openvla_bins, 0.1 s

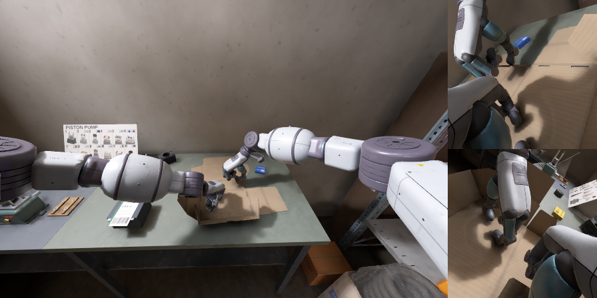R 50 172 816, 5 84 55, -99 11 -7, 8, tips 24 25 133, 30 52 80, 9 54 93. L -38 265 737, 0 84 54, -50 47 -73, 15, tips 24 -33 131, 26 -82 132, 9 -54 91. Base. Head 0 33. Camera 622, 0 -84 -54

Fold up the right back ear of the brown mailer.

124 134 131 128 128 128 15 128 128 128 128 128 128 128 128 128 128 128 128 128 128 128 39 128 128 128 128 128 128 128 128 128 128 128 128 128 128
